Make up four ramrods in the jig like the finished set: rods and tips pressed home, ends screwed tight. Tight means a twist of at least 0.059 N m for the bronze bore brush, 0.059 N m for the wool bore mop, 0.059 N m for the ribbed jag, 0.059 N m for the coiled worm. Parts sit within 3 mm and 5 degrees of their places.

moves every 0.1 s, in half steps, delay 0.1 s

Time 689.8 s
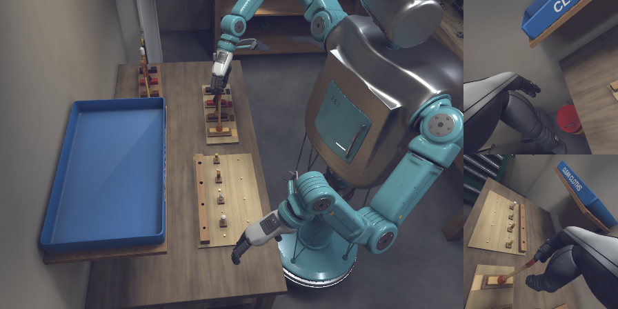C551 R500717505498600496455496411032t515521624i522564624m507572625e552634573 L525703343500600500590500543096t515512623i521394624m504394625e598705357

R507534517i501513504
R506534519i502515504
R502534519i502517504
R498534517i502518504
R496534513i502517504
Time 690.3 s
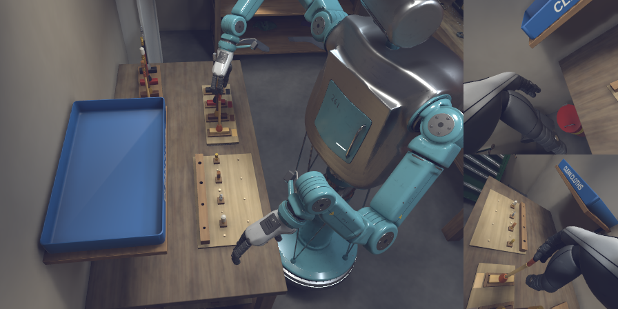C551 R500717506498600497455497411032t515521624i523565624m507572625e553634573 L525703344500600500590500543096t515512623i521394624m504394625e598705357

R498534513i502517503
R503530513
R504530513
Ri499504501
Ri497498501
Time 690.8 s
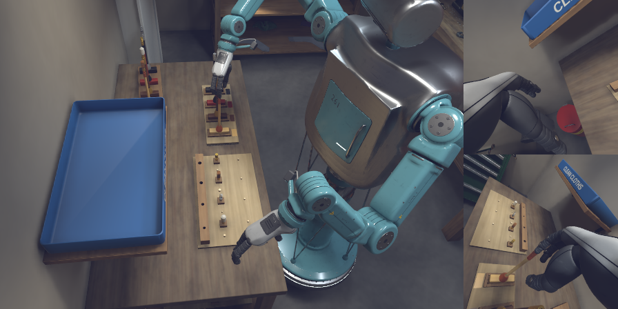C551 R500718506499600496455496411041t515521624i527583626m507572625e553634573 L525703344500600500590500543096t515512623i521394624m504394625e598705357

R499528515i496492500
Ri495488500
Ri494485499
Ri495485499
Ri496488499
